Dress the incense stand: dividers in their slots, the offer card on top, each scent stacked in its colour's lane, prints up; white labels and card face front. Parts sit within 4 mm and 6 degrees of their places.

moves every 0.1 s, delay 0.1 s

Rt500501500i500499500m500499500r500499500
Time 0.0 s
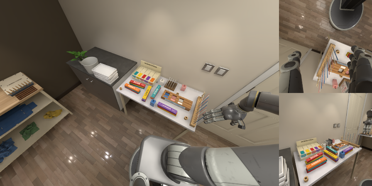C553 R647664315500600500402500522152t500408676i530590678m500590678r470590678e601537249

R500494500t500509500i500491500m500491500r500491500
R500484500t500512500i500488500m500488500r500488500
R500478500t500510499i500489499m500489499r500489499
R499478500t500508499i500490499m500490499r500490499
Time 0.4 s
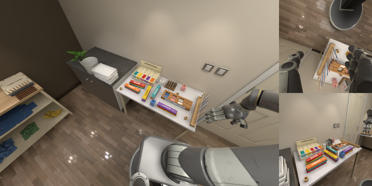C553 R647658315500600500402500522136t500419676i530578678m500578678r470578678e598535249

R500484500t500507500i500489500m500489500r500489500
R500493500t500507500i500488500m500488500r500488500
Rt500507500i500488500m500488500r500488500
Rt500508499i500488500m500488500r500488500
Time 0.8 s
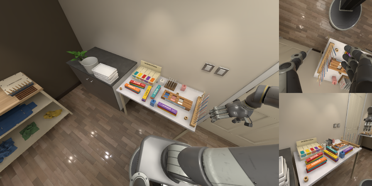C553 R647654315500600500402500522116t500426676i530565678m500565678r470565678e595533249

Rt500508499i500488500m500488500r500488500
Rt500509499i500488500m500488500r500488500 B500500502
Rt500510500i500488500m500488500r500488500 B501500507
Rt500510500i500488500m500488500r500488500 B502500516
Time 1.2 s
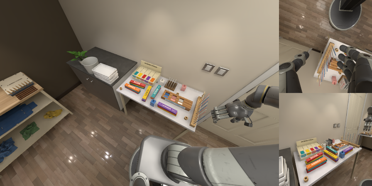C553 R647654315500600500402500522092t500435676i530551678m500551678r470551678e595533249

Rt500511500i500488500m500488500r500488500 B503500526
R499500501t500511500i500488500m500488500r500488500 B504500535
R499500501t500511500i500488500m500488500r500488500 B506500543
Rt500512500i500488500m500488500r500488500 B507500551
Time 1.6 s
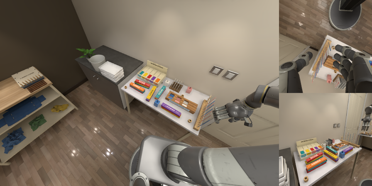C552 R647654315500600500402500522062t500449676i530534678m500534678r470534678e595533249

Rt500512500i500488500m500488500r500488500 B507500557
Rt500512500i500488500m500488500r500488500 B507500563
Rt500512500i500489500m500489500r500489500 B508501568
R499500501t500512500i500495500m500495500r500495500 B509501573
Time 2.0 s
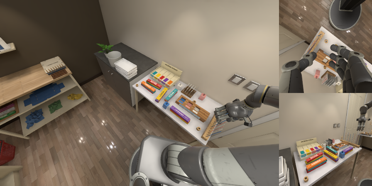C552 R647654315500600500402500522035t500462676i530520678m500520678r470520678e595533249

Rt500512500i500496500m500496500r500496500 B510501575
Rt500512500 B510501578
Rt500512500 B510501580
Rt500505498i500497499m500497499r500497499 B510501579
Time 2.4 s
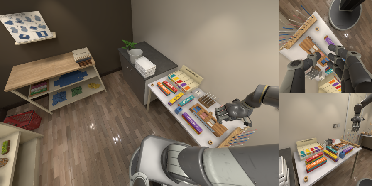C553 R647654315500600500402500522017t500476676i530517678m500516678r470516678e595533249

Rt500502500i500500499m500500499r500500499 B510501578
Rt500503499i500499499m500499499r500499499 B510501576
Rt500509498i500496499m500496499r500496499 B509501573
Rt500515495i500493498m500493498r500493498 B509501570
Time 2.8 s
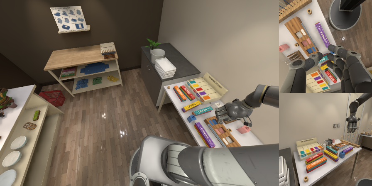C553 R647654315500600500402500522010t500481675i530515677m500515677r470515677e595533249

Rt500500501i500502501m500502501r500502501 B508501565
B507501559
B506501552
B506500545
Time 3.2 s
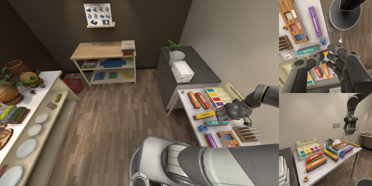C553 R647654315500600500402500522010t500483675i530516678m500516678r470516678e595533249

R501500499 B505500537
B503500529
B502500520
B501500511
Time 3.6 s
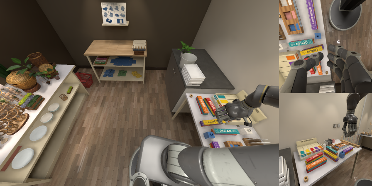C553 R647654315500600500402500522011t500482676i530516678m500516678r470516678e595533249

R500500499 B503500503
B509500500
B520500500
B531500500
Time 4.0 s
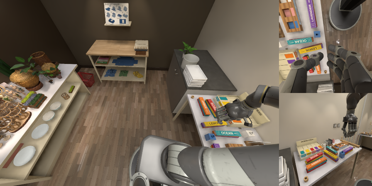C552 R647654315500600500402500522011t500482676i530516678m500516678r470516678e595533248

B542500499
B550500499
R501500501 B556500500
B561500500
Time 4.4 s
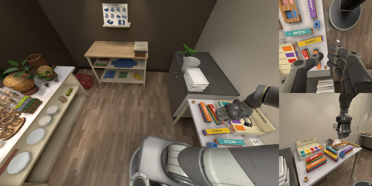C553 R647654315500600500402500522011t500482676i530516678m500516678r470516678e594533246

B564500500
B565500501
B564500501
B560500501
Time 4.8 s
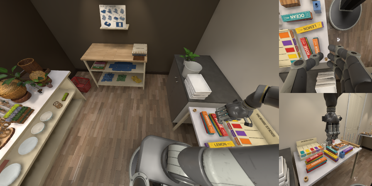C553 R647654315500600500402500522011t500482676i530516678m500516678r470516678e594533245

B555500501
B548500501
B540500501
B530500501
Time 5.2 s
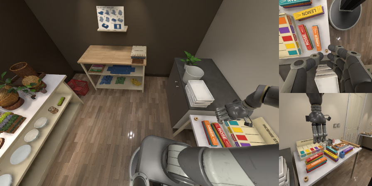C553 R647654315500600500402500522011t500482676i530516678m500516678r470516678e595533248

B519500500
B508500500
B501500497
B500500491
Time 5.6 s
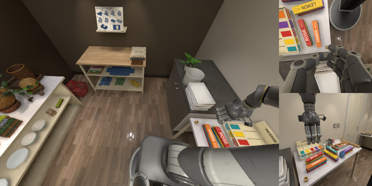C553 R647654315500600500402500522011t500482676i530516678m500516678r470516678e595533249

B502500483
B503500476
B503500469
B504500462
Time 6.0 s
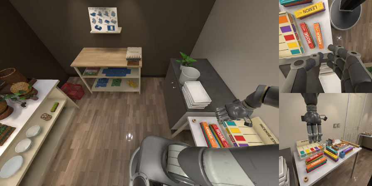C553 R647654315500600500402500522011t500482676i530516678m500516678r470516678e595533248

R500500498 B504500455
B505500449
B506500444
B506500438
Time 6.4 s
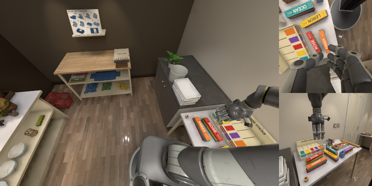C553 R647654315500600500402500522011t500482676i530516678m500516678r470516678e595533249

R501500500 B507500433
B507500429
B507500426
B508499423
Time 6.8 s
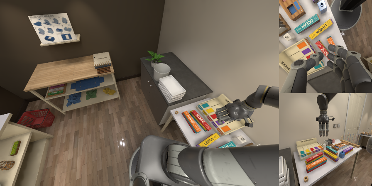C553 R647654314500600500402500522011t500482676i530516678m500516678r470516678e595533249

B509499421
B508499419
B508499418
B508499418
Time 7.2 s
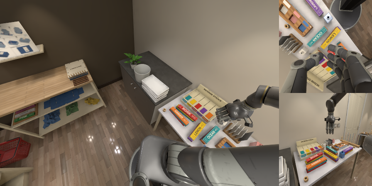C553 R647654314500600500402500522011t500482676i530516678m500516678r470516678e595533249

B509499418
B509499419
B508499420
B507499423
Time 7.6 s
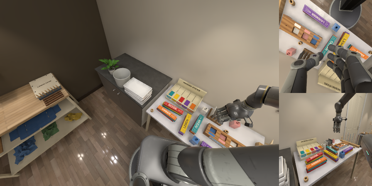C553 R647654314500600500402500522011t500482676i530516678m500516678r470516678e595533248

B507499426
B507499431
B507500435
B506500439
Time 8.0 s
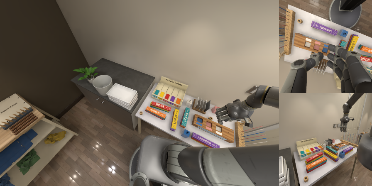C553 R647654314500600500402500522011t500482676i530516678m500516678r470516678e595533248

B506500443
B505500449
B505500456
B504500462
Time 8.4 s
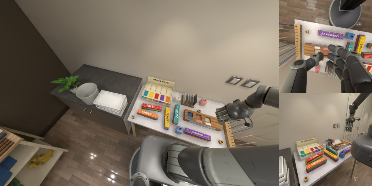C553 R647654314500600500402500522011t500482676i530516678m500516678r470516678e595533248

R499500501 B503500469
B502500476
B502500484
B501500491
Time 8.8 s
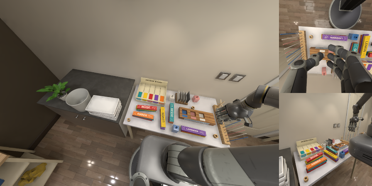C553 R647654315500600500402500522011t500482676i530516678m500516678r470516678e595533249

hold
hold
hold
hold
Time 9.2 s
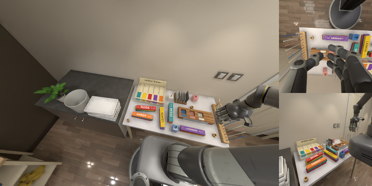C553 R647654315500600500402500522011t500482676i530516678m500516678r470516678e595533249

hold
R500500502
R501500507
R501501512501499500500
R501501517501498500500e511506504
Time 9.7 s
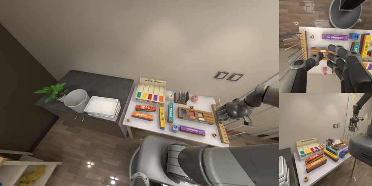C553 R648654318500600501402500521011t500482676i530516678m500516678r470516678e597534250

R502501522e515509506
R502502528501498500500e517511509
R501503533501498500500e518513511
R499503537501498499500e519515514
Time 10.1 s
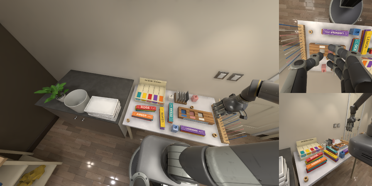C553 R648655330500600501402499519011t500482676i530516678m500516678r470516678e604539254

R498505541502498499500e520516517
R496506544502498500500e521518520
R495508546502498500500e521521523
R492510548e520523527
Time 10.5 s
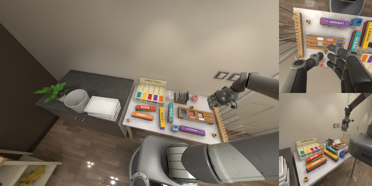C553 R647658346500600503401499516011t500482676i530516678m500516678r470516678e611545260

R489511550501499500500e518525530
R486513551e516527532
R483516550501500500500e513527534
R481518548e510528535
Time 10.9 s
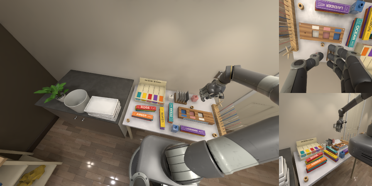C553 R640664371499600504401498515011t500482676i530516678m500516678r470516678e621560278

R478519547501501500500e507529535
R476520545e503529535
R475522541500501499500e500528535
R474523537500502499500e498528534
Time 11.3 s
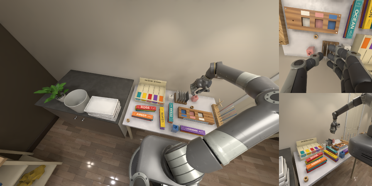C553 R630673391499600504401498516011t500481676i530516678m500516678r470516678e622573295

R474523533500502500500e496526531
R475522529499502500500e494526529
R476521525499502500500e493524526
R477520521499502499500e492521523
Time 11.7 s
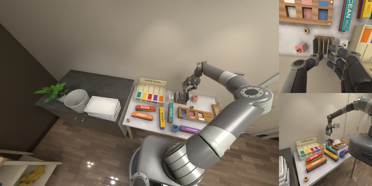C553 R619683404499600502402498520011t500482676i530516678m500516678r470516678e620585309

R480517517499502499500e492518519
R483514514e493514515
R487512510500501500500e495512512
R491509507500501500500e496508508
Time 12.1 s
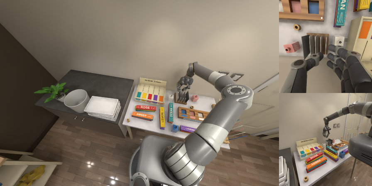C553 R611690411500600500402499522011t500482676i530516678m500516678r470516678e616592316

R495505504e498505504
Re500502501
hold
hold
